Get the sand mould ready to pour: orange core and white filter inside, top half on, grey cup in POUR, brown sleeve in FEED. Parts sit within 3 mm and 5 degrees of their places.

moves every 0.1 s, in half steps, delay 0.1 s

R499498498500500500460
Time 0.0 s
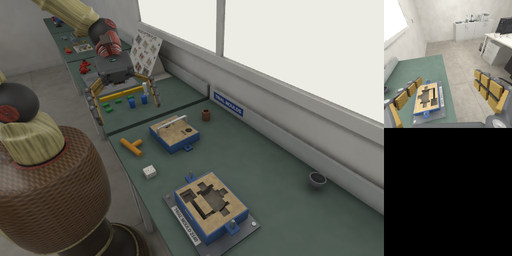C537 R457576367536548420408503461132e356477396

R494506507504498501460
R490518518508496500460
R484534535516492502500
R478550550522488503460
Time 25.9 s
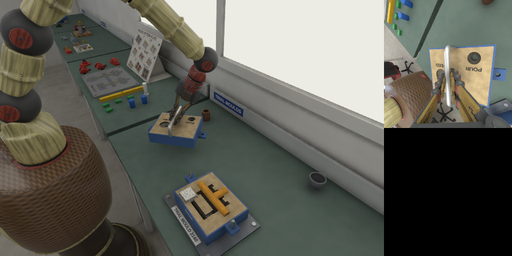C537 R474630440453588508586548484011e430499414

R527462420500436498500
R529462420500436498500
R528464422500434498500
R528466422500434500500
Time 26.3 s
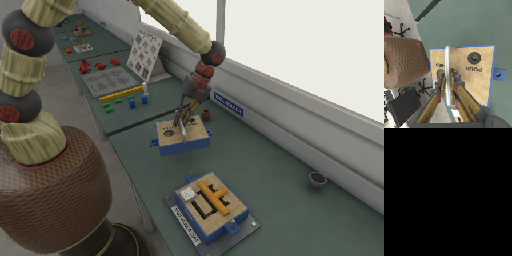C537 R480625424454588486584548526011e431499413

R529468420500436500500
R529470420500436500500
R529472420500434498500
R529472420500434498500
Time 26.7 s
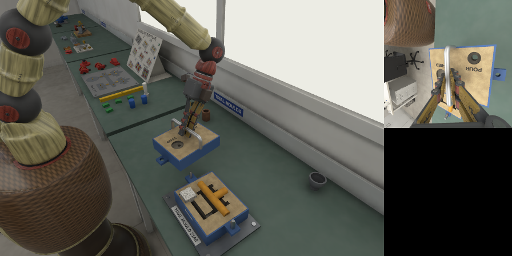C537 R486622407466588467562548563011e428497411

R529472420500436500500
R531474421498436500500
R531478421498436500500
R530480423500434500500
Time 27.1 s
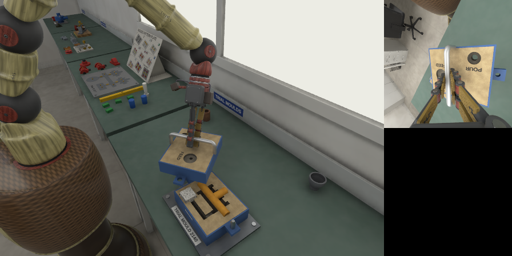C537 R493621390486588455525547585011e422492407

R530480423500434500500
R528482424499436498500
R527486430499442498500
R523488438498448500500
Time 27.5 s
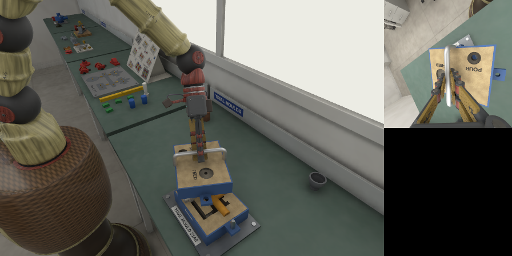C537 R499621374509589454483546587011e416488400

R521494447498458500500
R516498459498468500500
R512498474498480500500
R507494487498490500500
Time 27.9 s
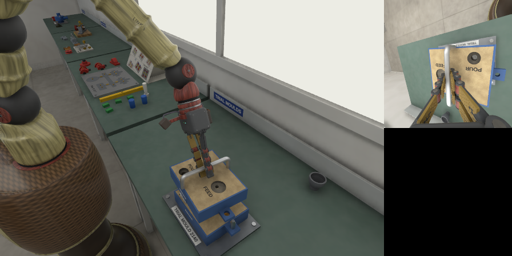C537 R503624362523589460456546577011e414488393

R503490497
Re509492498
R498482500500500498500
hold
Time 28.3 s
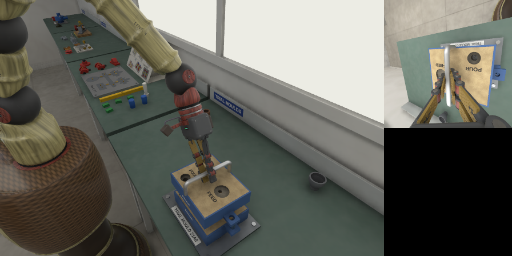C537 R505626360524588460453547575011e415488392

R496486499
R498490501500498500500
R501494504
R501496506500498498500
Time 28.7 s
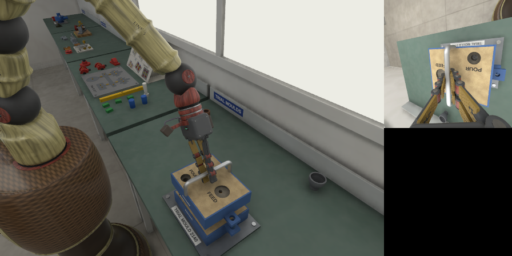C537 R505626360525589461452546575011e416488392

R499496504
R493496503
R494496501
R496496501
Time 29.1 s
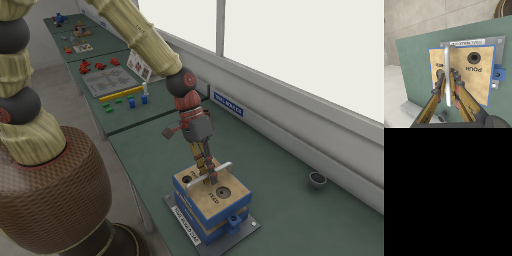C537 R506628361526589461452546574011e417489392

R498498501
R495498503
R495496503
R496496501500500500500
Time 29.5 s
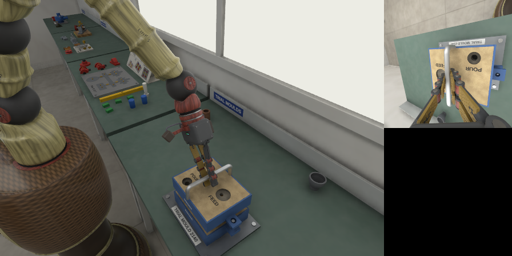C537 R506631361525589461452546574011e418490392

R496498501
R496498501
R496496501
R495496503
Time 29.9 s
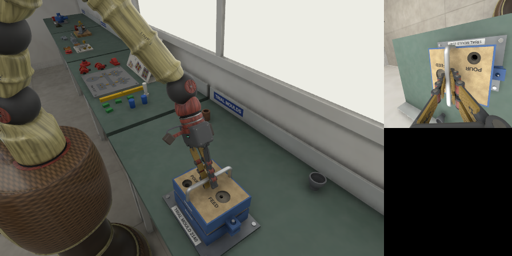C537 R506633361525589461452546574011e420491392

R495496503
R495496503
R496496501
R496498501
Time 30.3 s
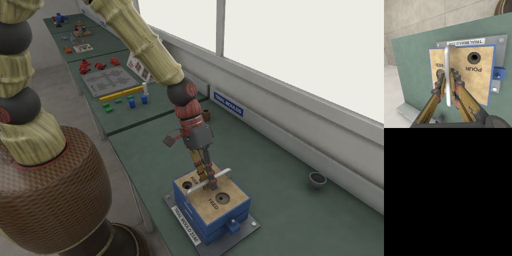C537 R506635361525589461452546574011e421492392

R496498501
R496496501
Re521504499
hold
